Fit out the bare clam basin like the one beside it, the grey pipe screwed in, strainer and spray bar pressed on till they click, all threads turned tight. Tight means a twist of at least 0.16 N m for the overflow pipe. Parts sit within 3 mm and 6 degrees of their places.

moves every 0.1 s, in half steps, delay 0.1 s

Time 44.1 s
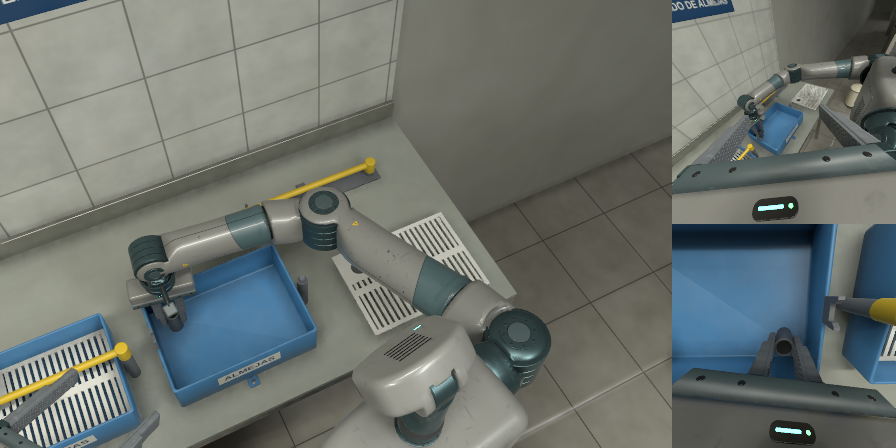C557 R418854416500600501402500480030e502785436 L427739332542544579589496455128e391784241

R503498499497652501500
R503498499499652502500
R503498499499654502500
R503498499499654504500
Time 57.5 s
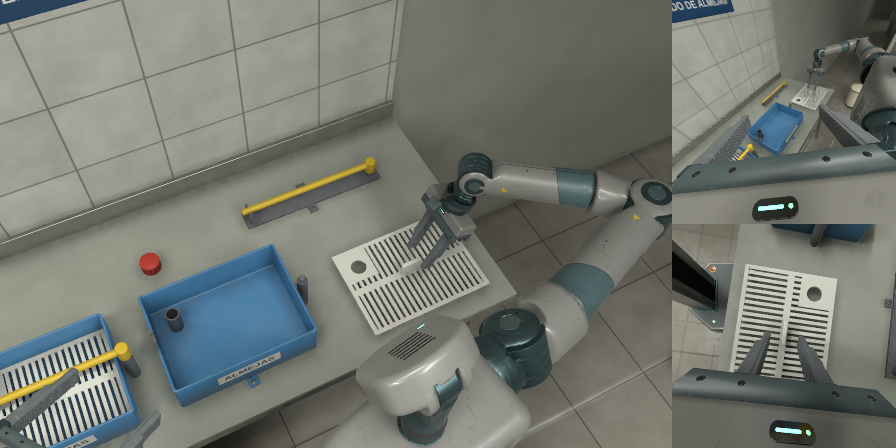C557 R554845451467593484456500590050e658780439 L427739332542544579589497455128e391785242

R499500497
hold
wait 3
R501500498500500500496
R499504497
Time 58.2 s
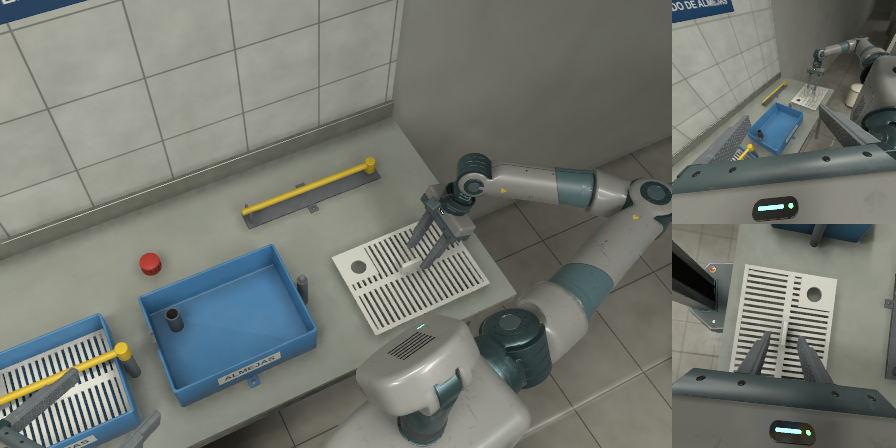C557 R554845451467593484456500590050e658780440 L427739332542544579589497455128e391785242

R497508497
R495512496
R495514496
R495514496502500501487
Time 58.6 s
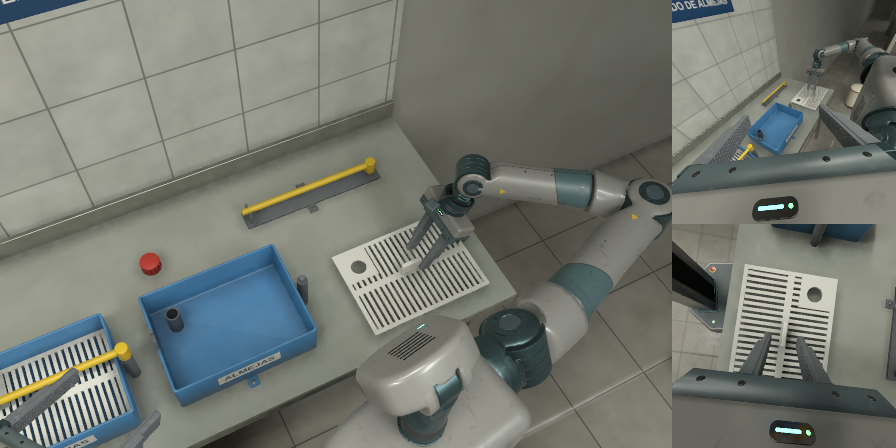C557 R553846451467593484456500590046e658781440 L427739332542544579589497455128e391785242

R495514496
R495514496
R495514496
R495514496
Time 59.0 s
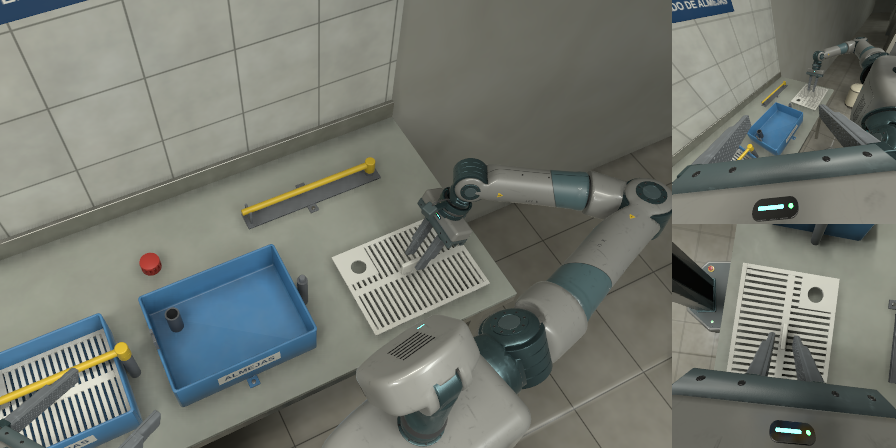C557 R552848450467593484456500590033e657782441 L427739332542544579589497455128e391785242

R497512497
R497512495
R497514495
R496514494
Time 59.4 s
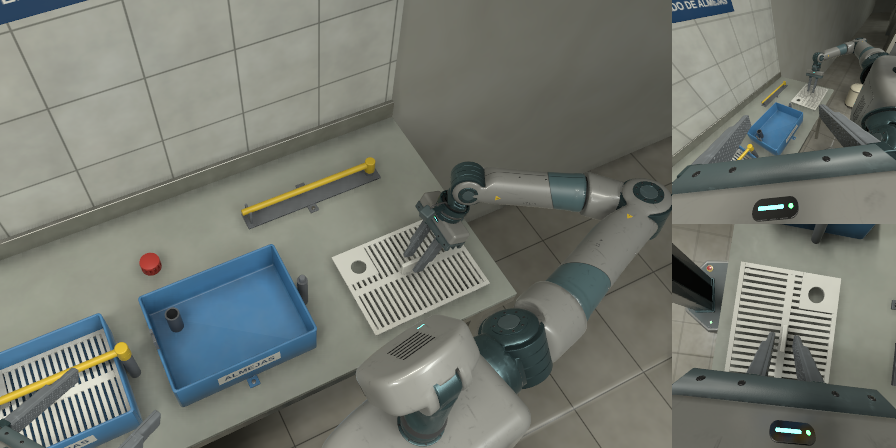C557 R552850450467593485456500590033e656782441 L427739332542544579589497455128e391785242

R495514496500500500491
R495514496
R495514496
R497514497
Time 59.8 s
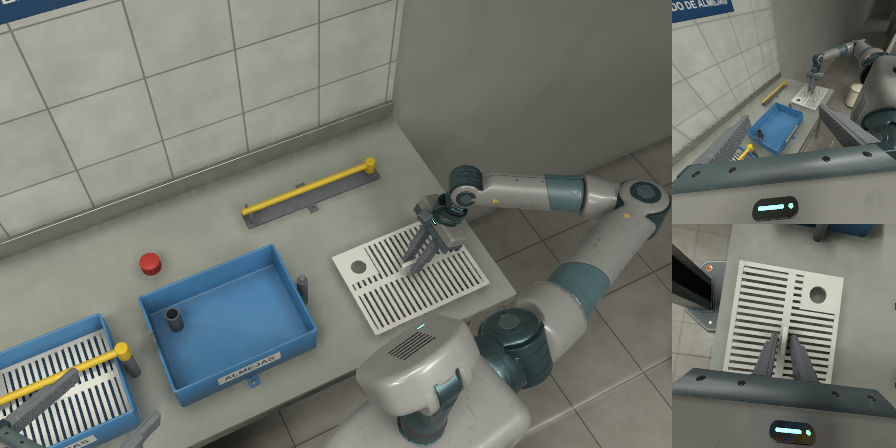C557 R551853449467593484456500590024e656784442 L427739332542544579589497455128e391785242

R497514497
R497512497
hold
R499504497
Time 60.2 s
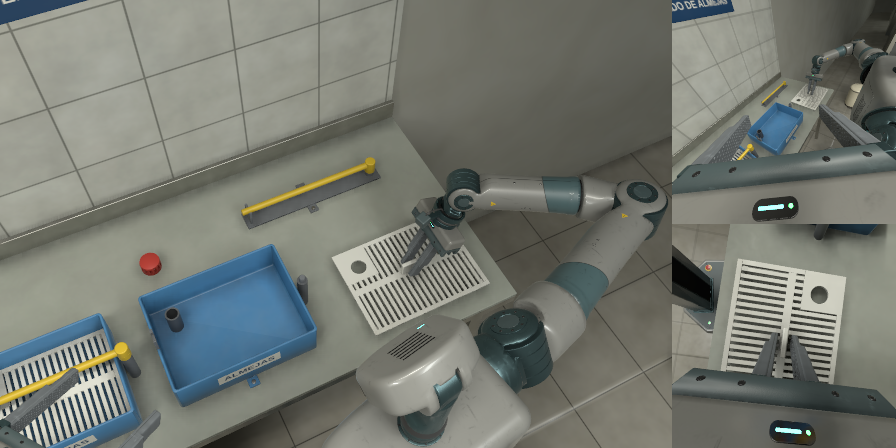C557 R550855449467593484456500590024e655785442 L427739332542544579589497455128e391785242

hold
R501500498500500500476
hold
hold
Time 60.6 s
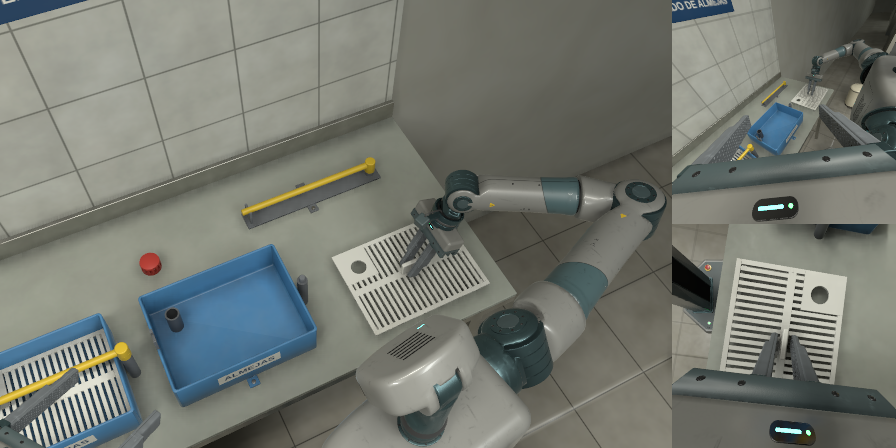C557 R550856449467593484456500590012e655785442 L427739332542544579589497455128e391785242

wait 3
R503486499
R501468498
R494434498e498482506
R485402493
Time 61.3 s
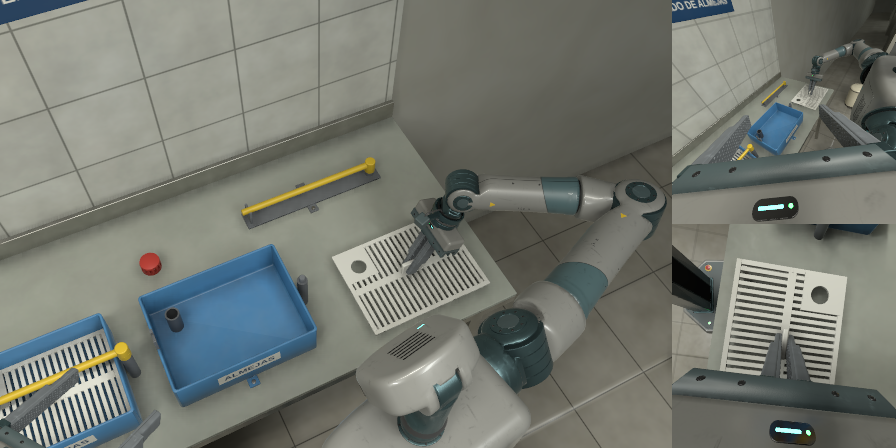C557 R550855449467593484456500590009e655785442 L427739332542544579589496455128e391785242

R466380487
R446374478
R421382471
R402396464
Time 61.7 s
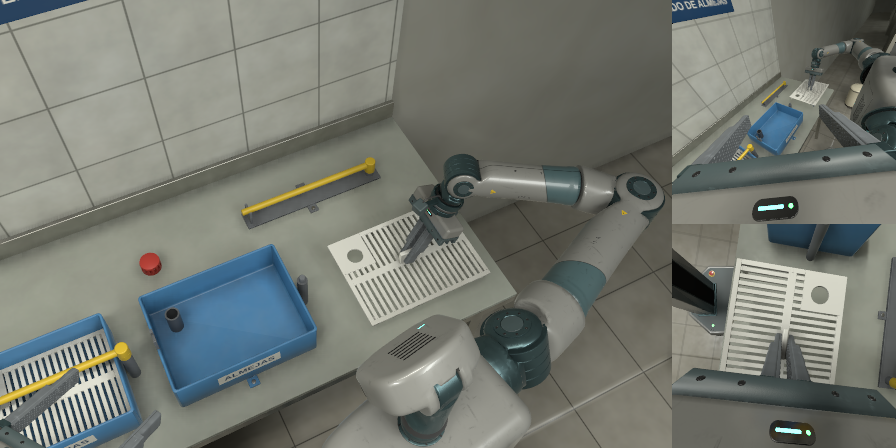C557 R546839447467593485457500590009e651783446 L428739332542544579589497455128e391785242

R385416459e364510589
R374432455e350506588
R367446451e339504583
R363458450e329502573
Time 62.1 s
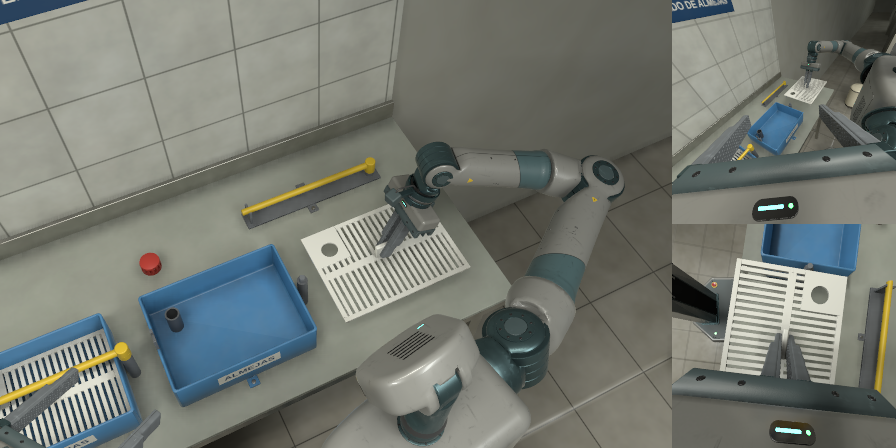C557 R530825442468593485457500590009e633784458 L427739332542544579589496455128e391785242

R361468449e327502562
R359476448e322500550
R359484448e326498537
R359486448
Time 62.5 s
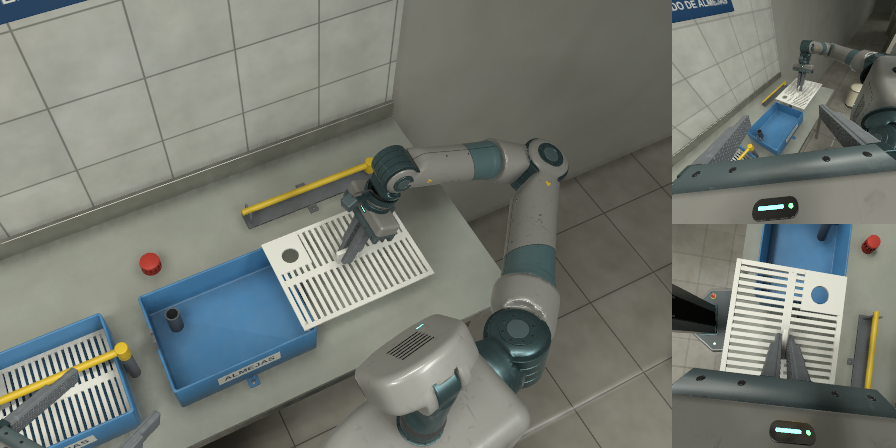C557 R508820435468593484456500590009e607785469 L427739332542544579589496455128e391785242

R359488448
R359490448
R357492448
R359492448
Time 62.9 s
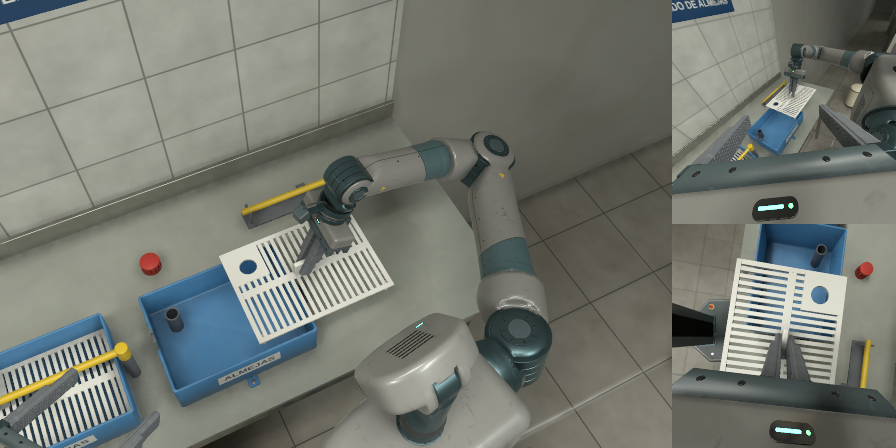C557 R486818427468593484456500590009e580784472 L427739332542544579589497455128e391785242

R359494448
R361498449
R367510451
R377520456
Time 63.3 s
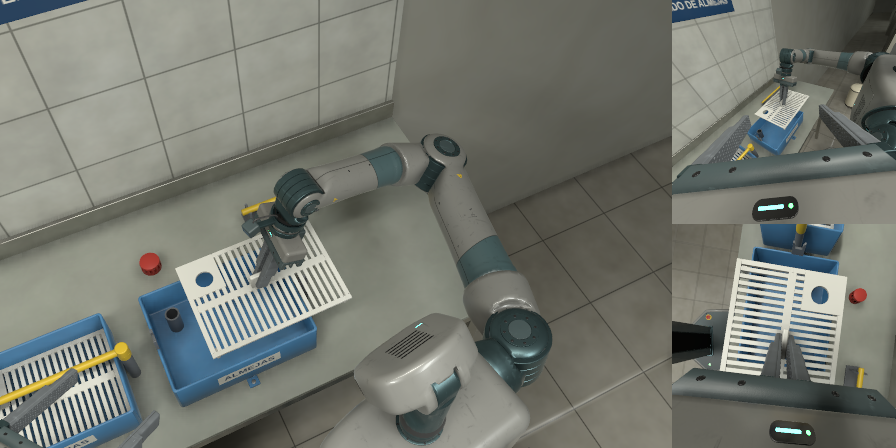C557 R464818419468594484456500590009e556783469 L427739332542544579589496455128e391785242

R410530467
R445532480
R477526493
hold
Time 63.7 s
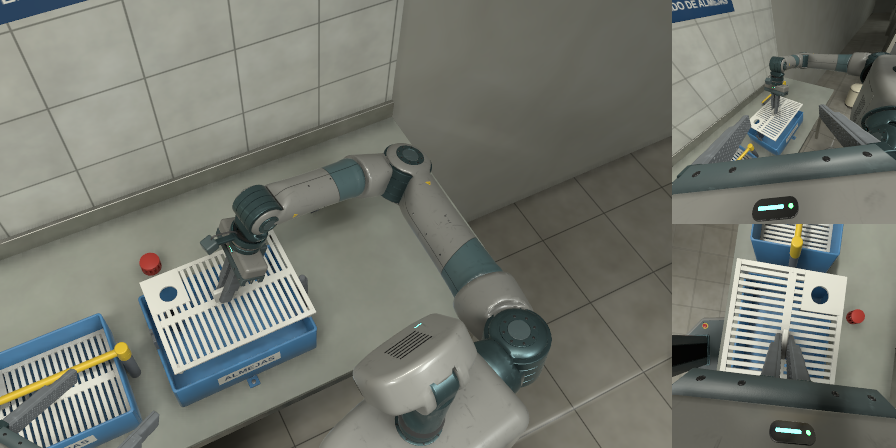C557 R448822413468593484456500590009e540784463 L427739332542544579589496455128e391785242

hold
hold
hold
R503508499
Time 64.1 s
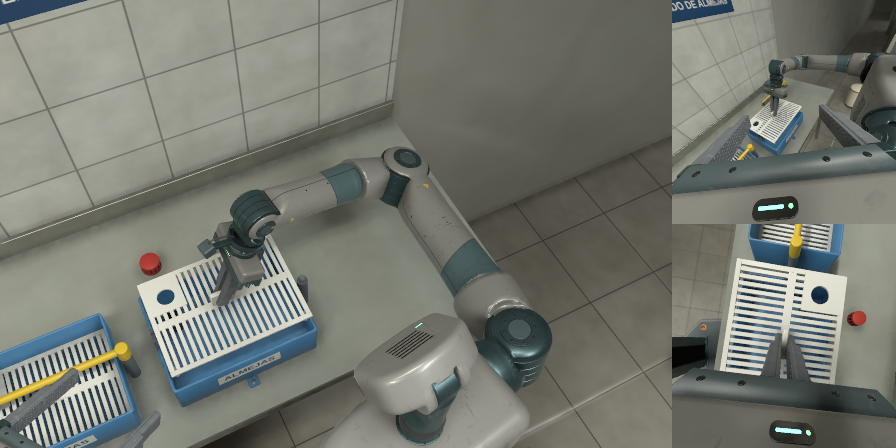C557 R447824413467593484456500590009e540786463 L427739332542544579589497455128e391785242

R503522499
R504544499
R504562501
R504574499
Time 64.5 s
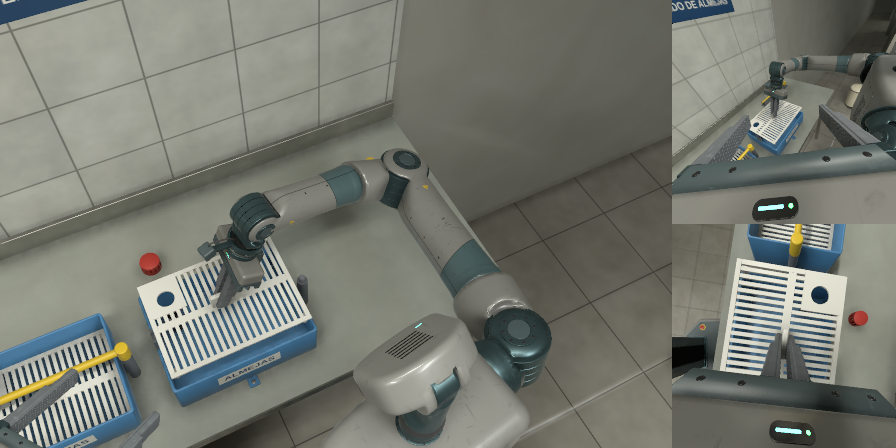C557 R447827413467593485456500590009e540788463 L427739332542544579589496455128e391785242

R502580501
R503582499
R503582499
R503576499e508544494
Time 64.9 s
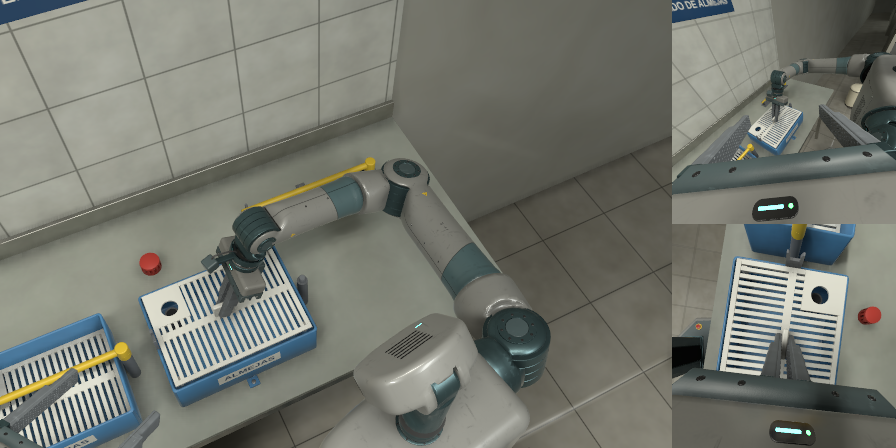C557 R447839413468593484456500590009e542795462 L427739332542544579589496455128e391785242

R504566499e508534496
R504550499
R504534499
hold
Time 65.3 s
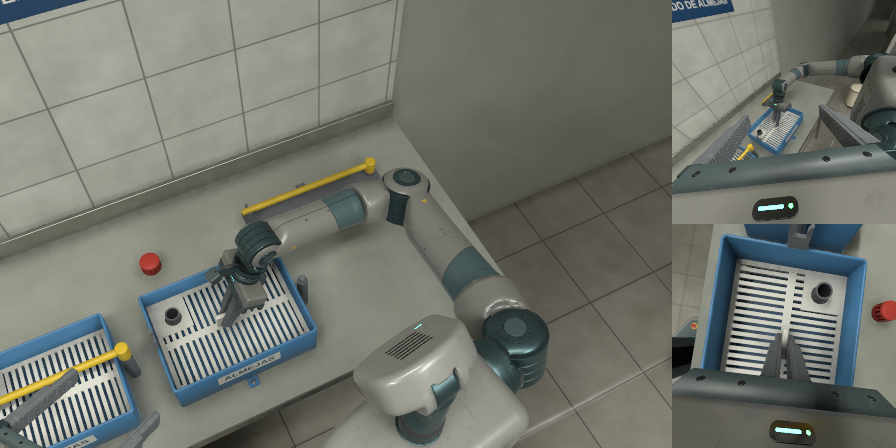C557 R447850413467593484456500590009e543801462 L427739332542544579589496455128e391785242

R503508499
hold
hold
R503496499
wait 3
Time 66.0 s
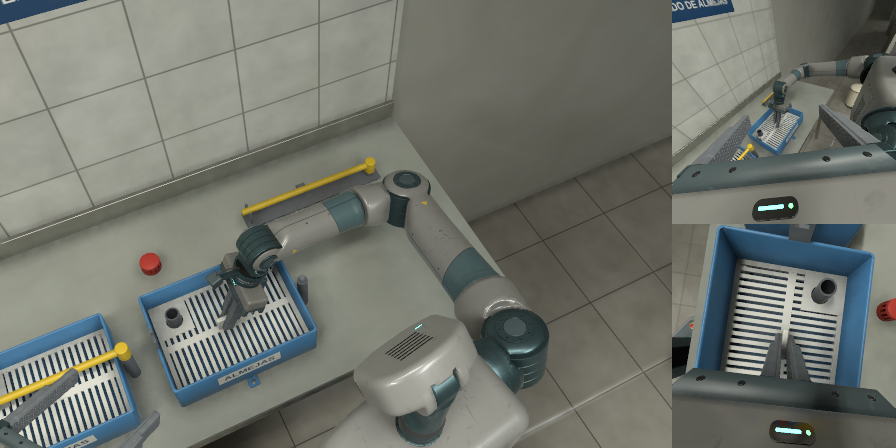C557 R447853413467593484456500590009e544803461 L427739332542544579589496455128e391785242

R502498501500500500523
hold
hold
hold
hold
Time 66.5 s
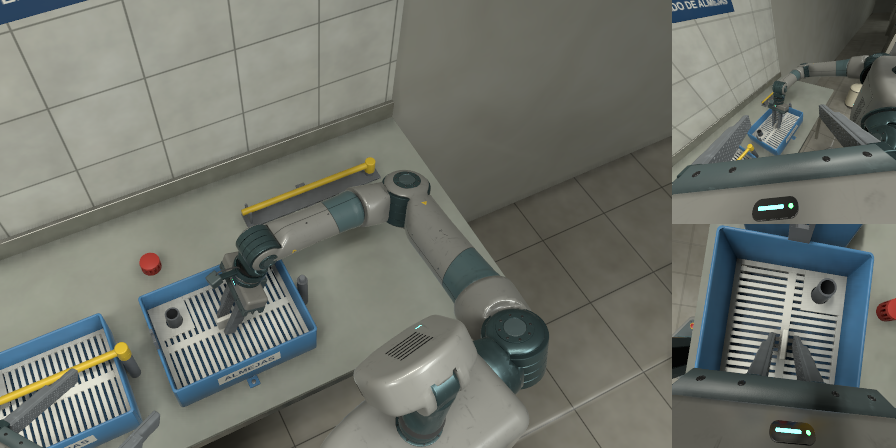C557 R447853413468593484456500590032e544803461 L427739332542544579589496455128e391785242

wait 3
R504498499
hold
hold
R506486500
R508470502
R508446507499504502500
R501430515499510502505
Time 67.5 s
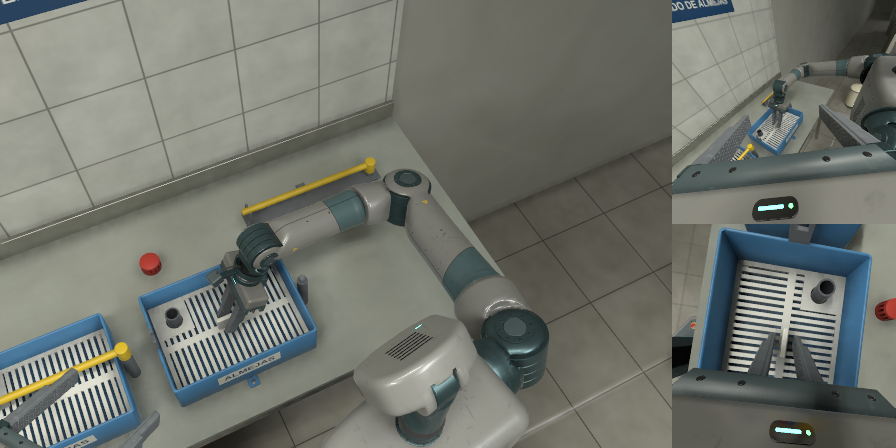C557 R447851413467593484456500590032e544802462 L427739332542544579589496455128e391785242

R478420537499520504500
R451420562500530506506
R422430586500538506500
R405442600499542508509
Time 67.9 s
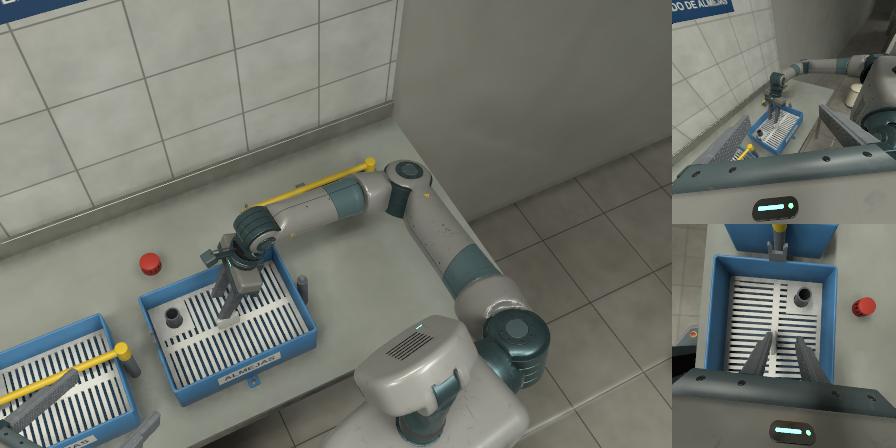C557 R443839419464593487466500594043e543796463 L427739332542544579589497455128e391785242

R394454607499542508500
R391466610501542509511
R390484607501544509500
R388506607501546511509
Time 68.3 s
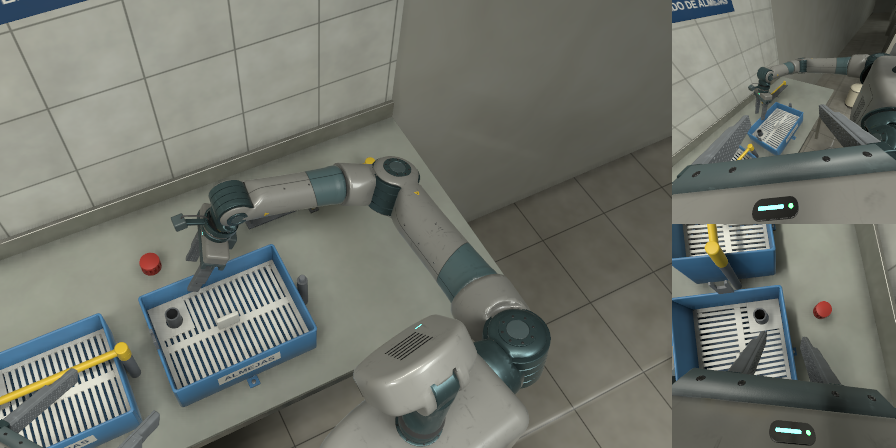C557 R427833435459591495487500599063e536791461 L427739332542544579589496455128e391785242

R393538598501548511500
R399568585501550511505
R416592565503548511500
R432600548503542509500
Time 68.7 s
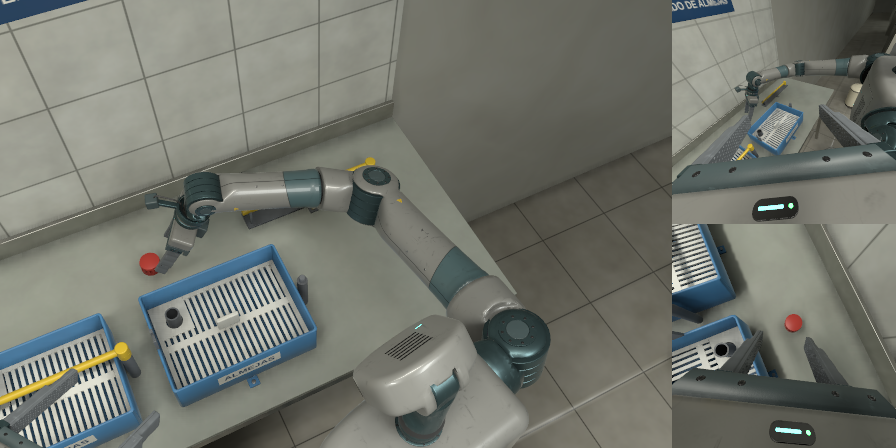C557 R410838449455589505512500599077e526791455 L427739332542544579589496455128e391785242

R452590531502530507500
R469568517
R482544509
hold
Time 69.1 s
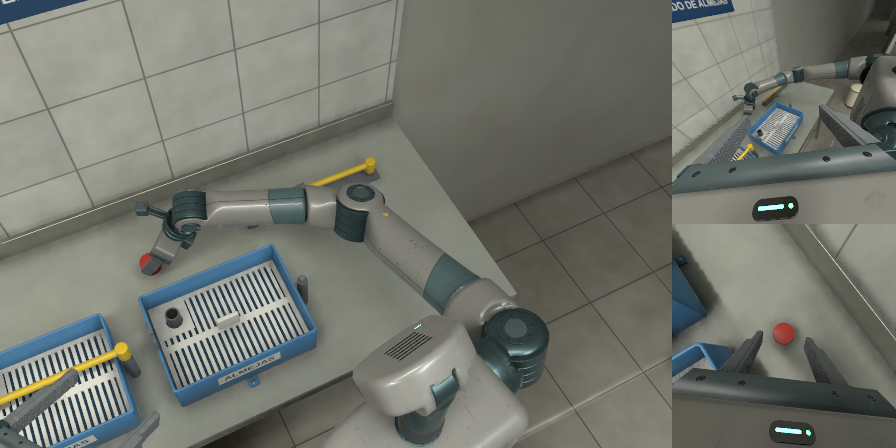C557 R402852454454588513528500596077e519798449 L427739332542544579589496455128e391784242

hold
hold
hold
hold
R503500499501500503497
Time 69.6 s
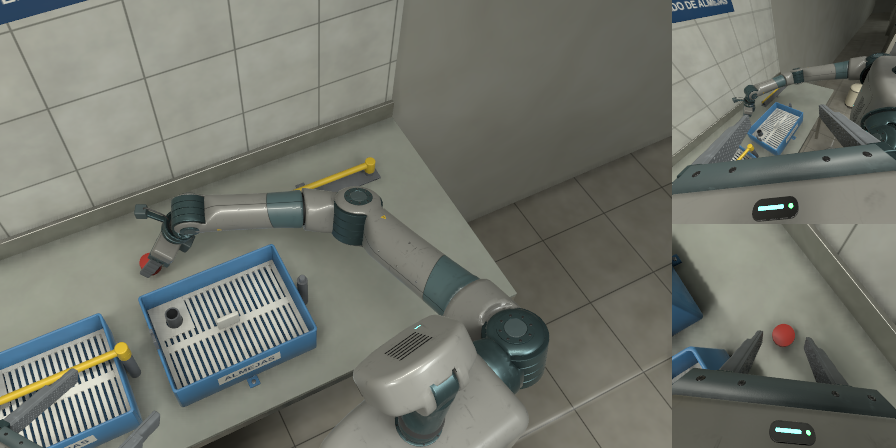C557 R401853454454588513528500596077e518799448 L427739332542544579589497455128e391784242

R500504500
R498508499
R497510501
R496512501500500500492
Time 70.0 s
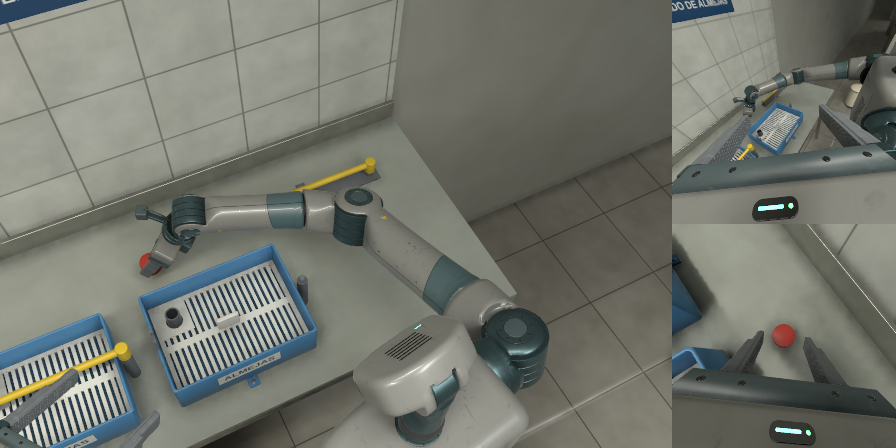C557 R401854454453587514528500596074e518800448 L427739332542544579589496455128e391784242

R496512501
R496512501
R496512501
R496510501
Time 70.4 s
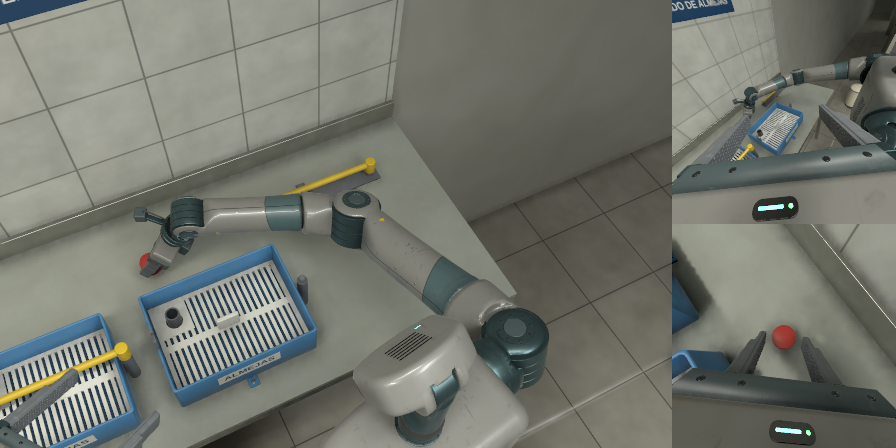C557 R400856455453587514528500596066e517801447 L427739332542544579589496455128e391784242

R496510501
R496512501
R496512501502500501495
R496512501
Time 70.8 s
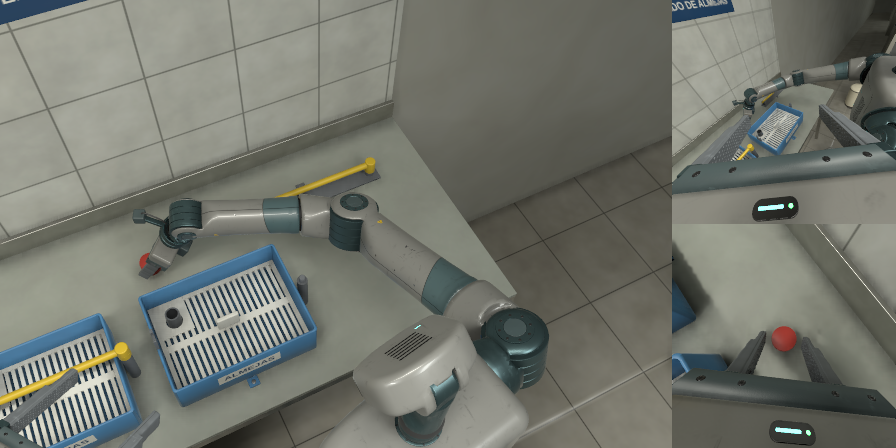C557 R399858455453587514528500596066e516802446 L427739332542544579589496455128e391784242

R495512503
R495512503
R495512503
R496510501
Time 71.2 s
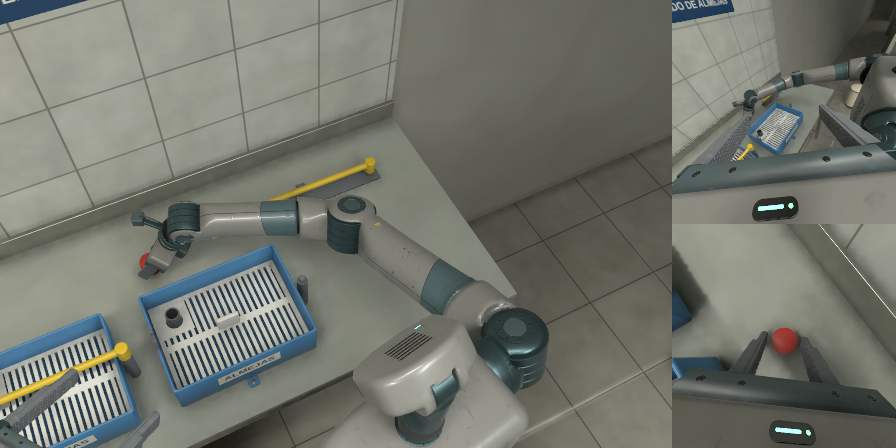C557 R398861455453587514528499596061e515802445 L427739332542544579589496455128e391784242

hold
hold
hold
R504498499499500502460
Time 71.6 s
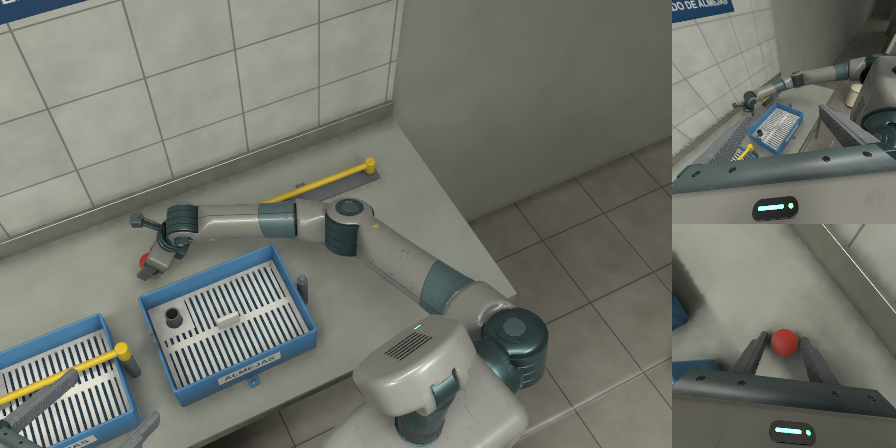C557 R397862455453587514528499596061e514803444 L427739332542544579589496455128e391784242

R504498499499500502460
R504498499500500500460
R502498501500500500490
R502498501500500500490
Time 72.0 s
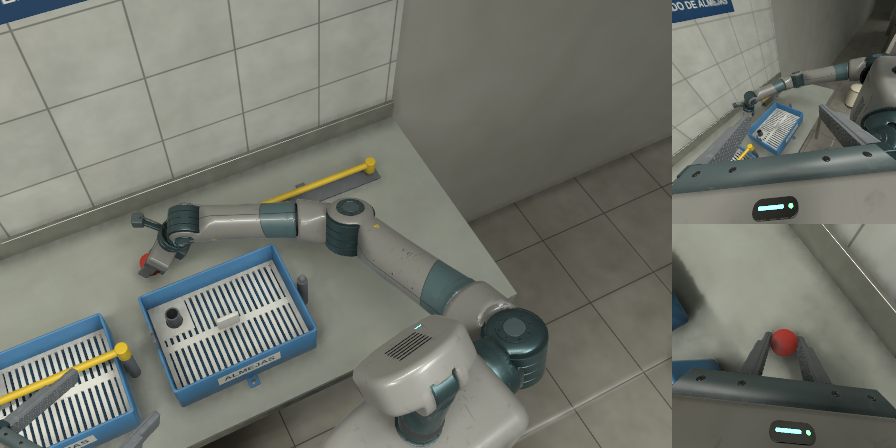C557 R397862455453587514528500596046e514803444 L427739332542544579589496455128e391784242

R502498501500500500490
hold
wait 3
R503486499
R503468497
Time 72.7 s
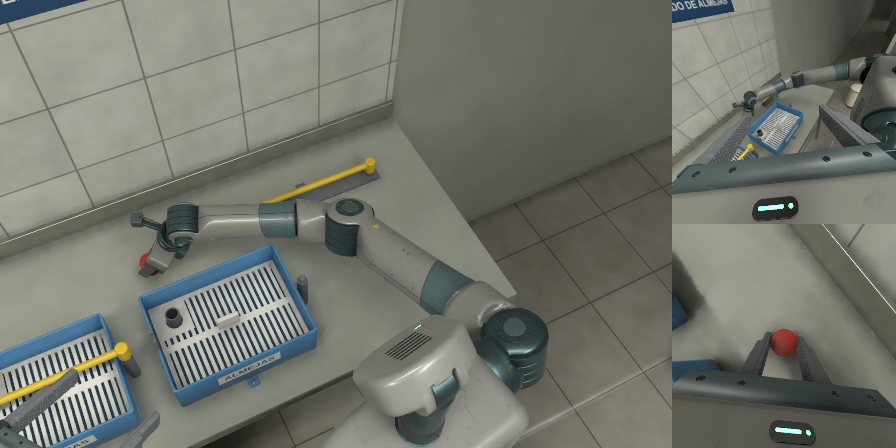C557 R397862456453587514528499596046e514803444 L427739332542544579589496455128e391784242

R504438493
R507410485
R509390465
R514384444
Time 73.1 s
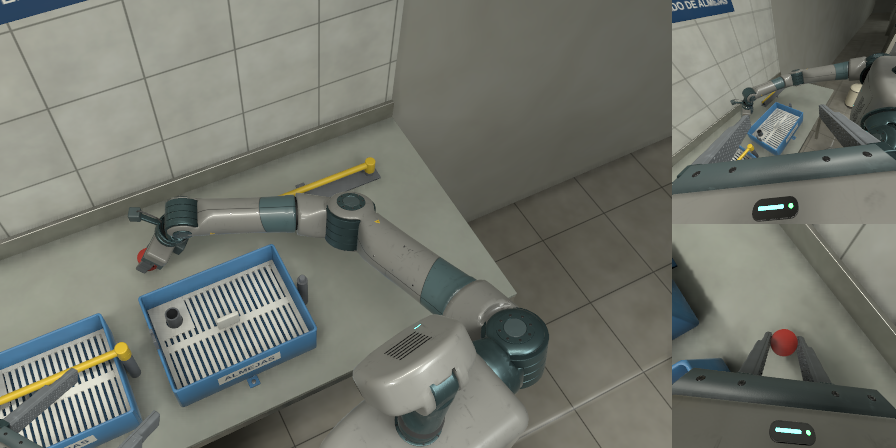C557 R397854454453587514528499596046e514800445 L427739332542544579589496455128e391784242

R521394416
R525408397
R530428381
R532444374
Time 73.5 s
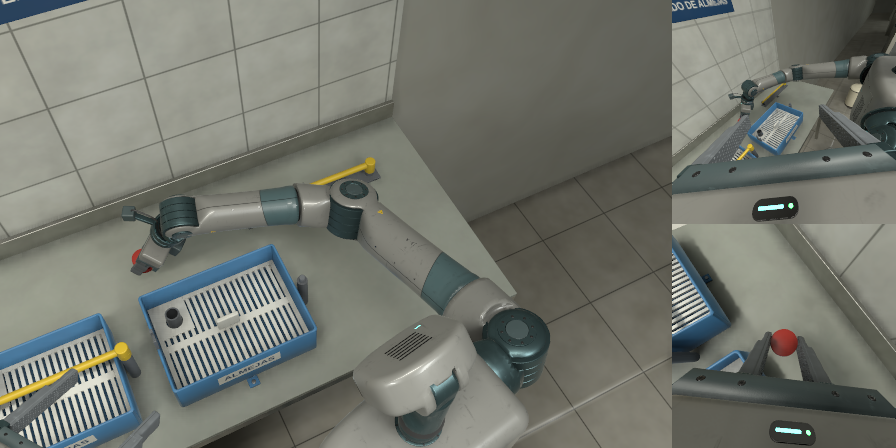C557 R400838442453587515528499596046e515792447 L427739332542544579589496455128e391785242

R536466375
R537484384
R534504412
R528516444
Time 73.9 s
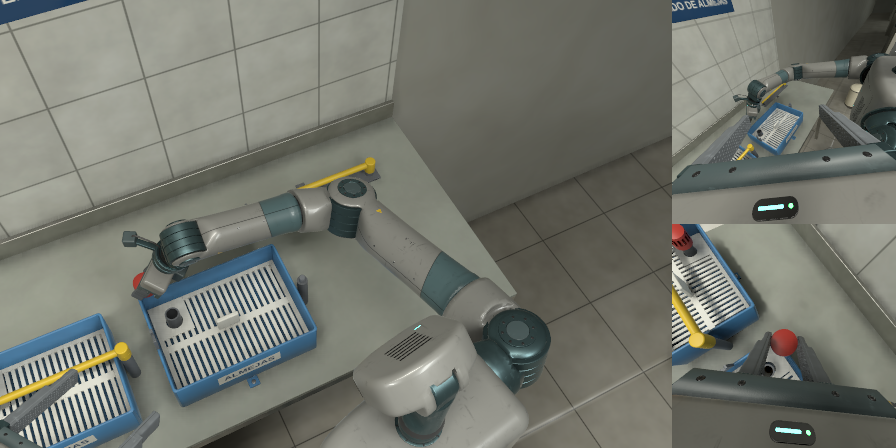C557 R405833424453587515528499596046e514790447 L427739332542544579589496455128e391784242

R520516471
hold
hold
hold
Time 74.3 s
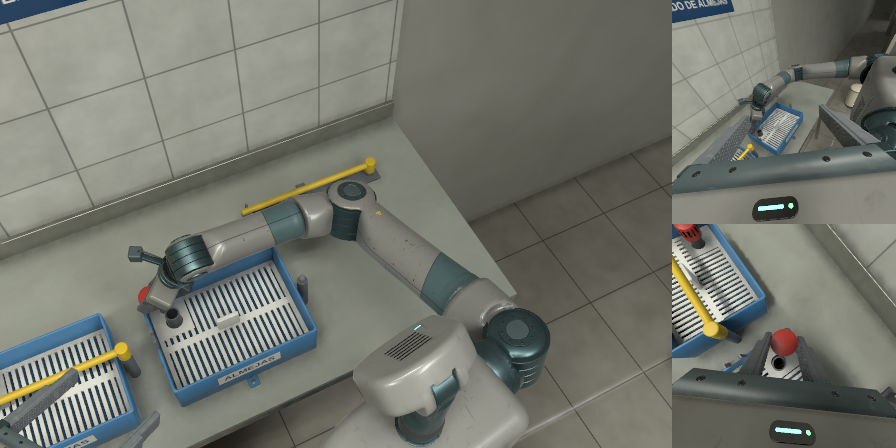C557 R407835419453587514528500596046e514792447 L427739332542544579589496455128e391784242

hold
R514502496
R525506493
R542516488
R551524485
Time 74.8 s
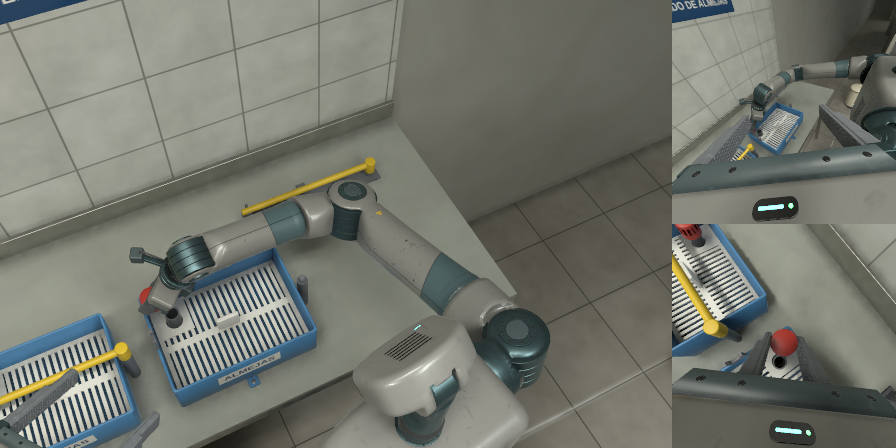C557 R408836418453587514528500596046e515793447 L427739332542544579589496455128e391784242

R549534484
R540538488
R526538491
R514532494
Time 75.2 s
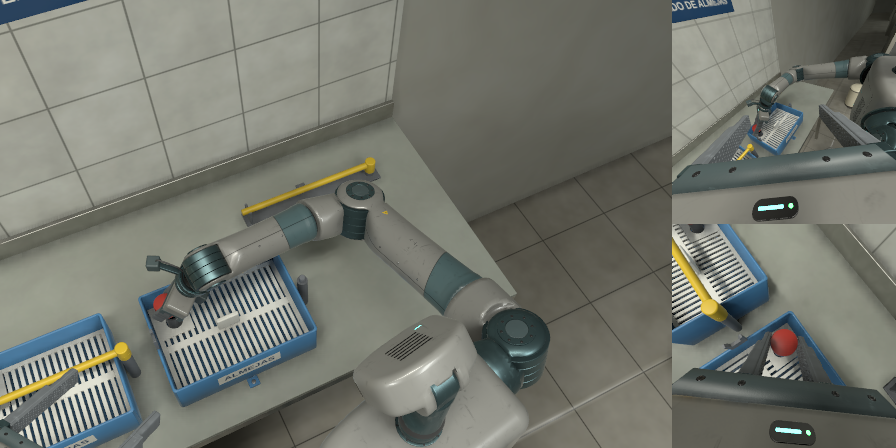C557 R415840416453587514528499596046e519796450 L427739332542544579589496455128e391784242

R508520496
hold
hold
hold
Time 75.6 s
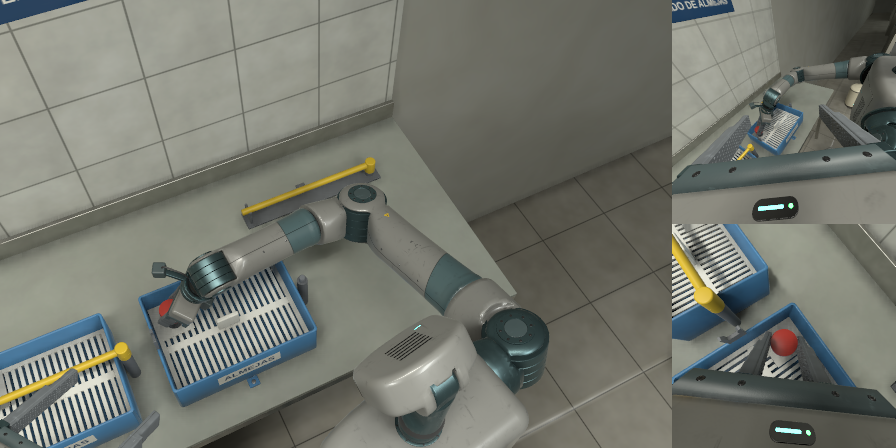C557 R417844416453587514528500596046e520799450 L427739332542544579589496455128e391784242

hold
R502504501
R502510501
R502518501
R503520499499500502500
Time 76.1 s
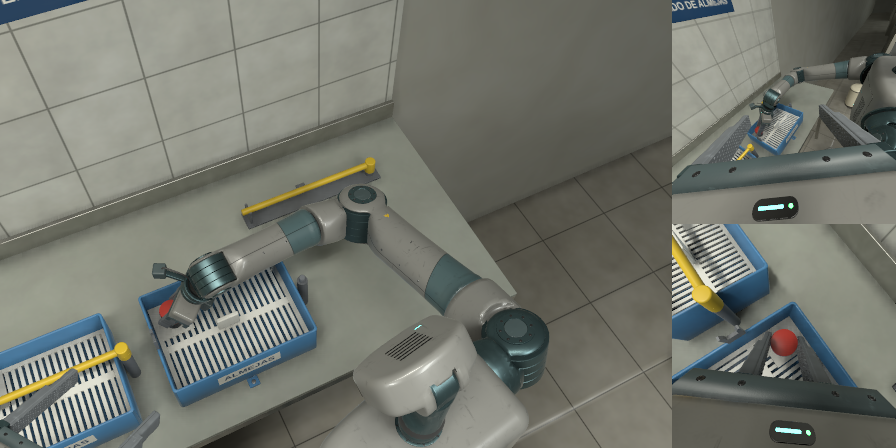C557 R417846416453587514528500596046e520800450 L427739332542544579589496455128e391784242

R503520499
R503526499
hold
hold
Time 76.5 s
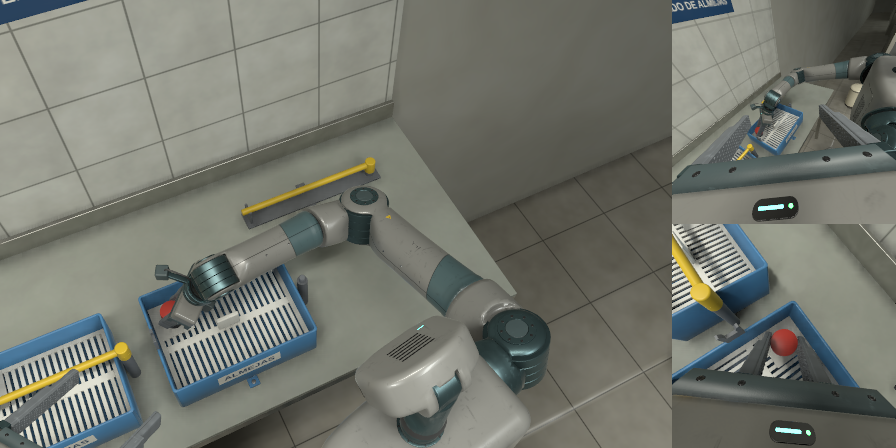C557 R417846416451586515528500596046e521801450 L428739332542544579589497455128e391785242

hold
R503518499
R503510499
R503502499
R503496499
R503494499
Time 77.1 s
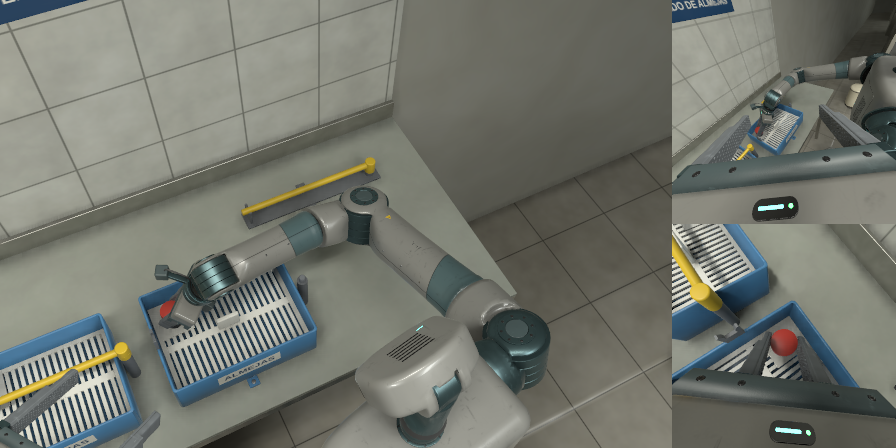C557 R417846416452586515528499596046e521801450 L427739332542544579589496455128e391785242

hold
hold
hold
R503496499498500499517
R503498499
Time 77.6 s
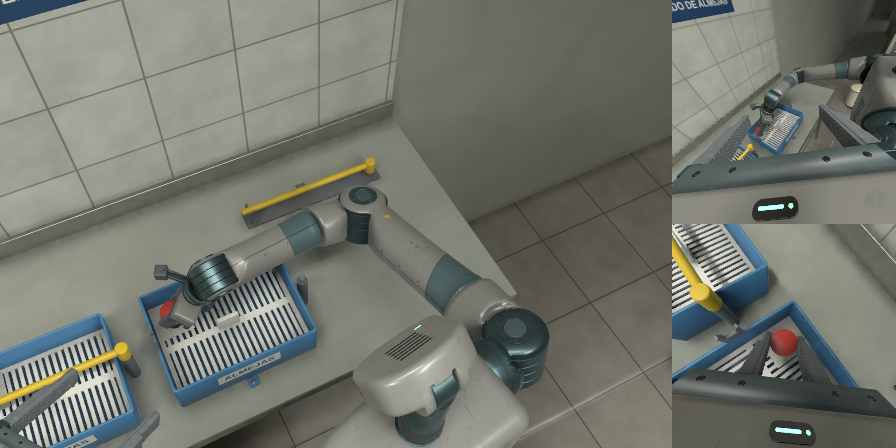C557 R417846416452587515528499596046e521801450 L427739332542544579589496455128e391784242

hold
hold
hold
hold
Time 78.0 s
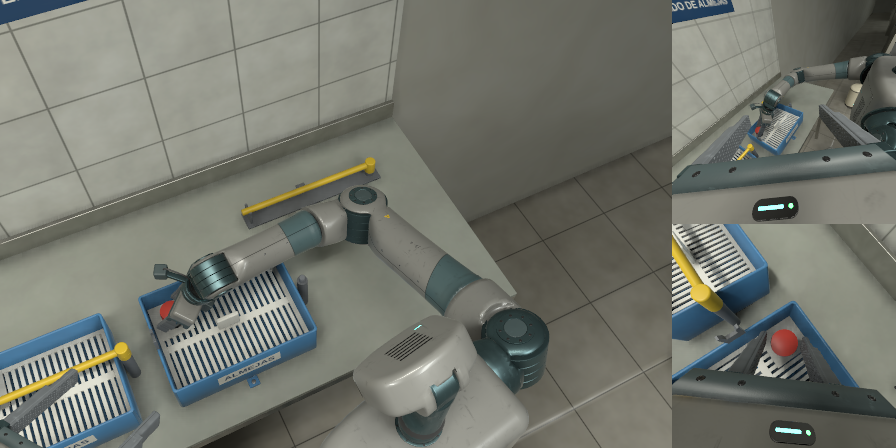C557 R417846416452587514528500596063e521801450 L427739332542544579589497455128e391784242

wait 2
R506486500
R511470499
R519446500500498500500
R530430505500496500500
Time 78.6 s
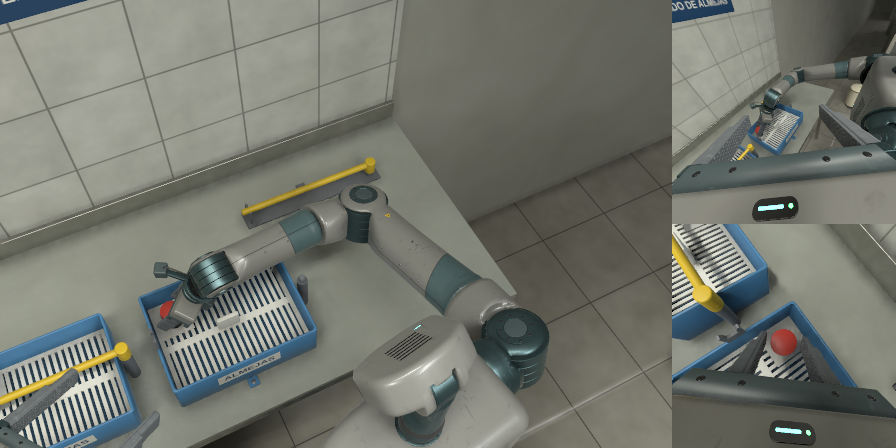C557 R417844416452587514528500596063e521800450 L427739332542544579589496455128e391784242

R553432530500492500500
R578442559501490498500
R600462582501488498500
R610476594501486498500
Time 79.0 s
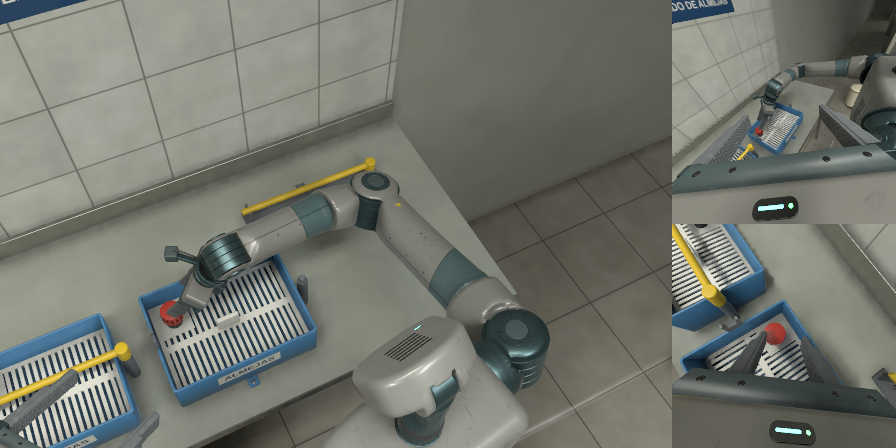C557 R425835421452587512525500597063e526795455 L427739332542544579589496455128e391784242

R615490600499486497500
R614498602499486497500
R614502602499486497500
R614504602501488498500
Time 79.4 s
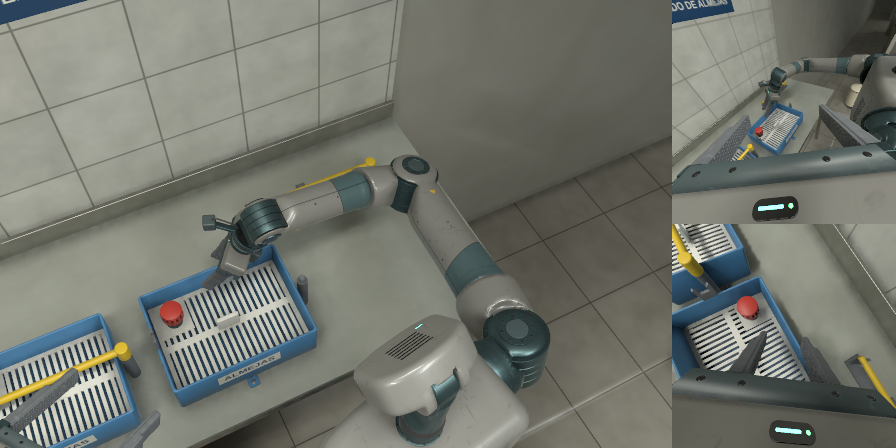C557 R442833436452587509517500598063e546794464 L427739332542544579589496455128e391785242

R616506602500488500500
R616506604500488500497
R618506605501488498500e641494514
R616504604501488498500e632488507
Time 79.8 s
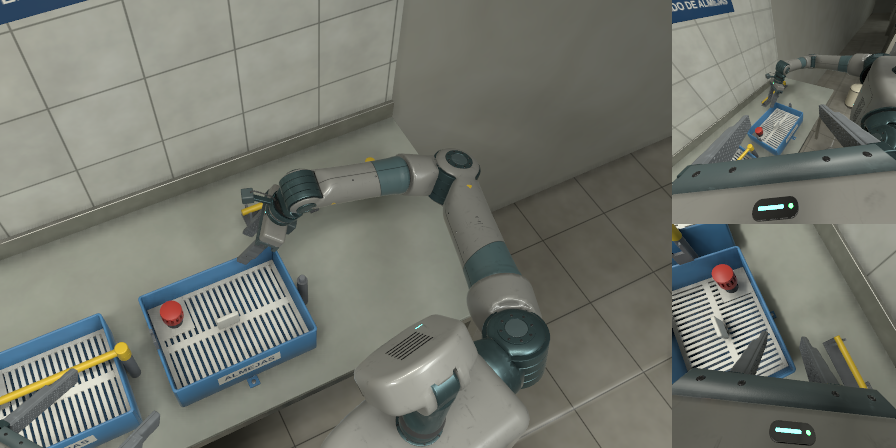C557 R459834452452588505511500599060e568795469 L427739332542544579589496455128e391785242

R616504604501488498500
R616506604501486498500
R616506604498486499500
R616506604499488497500
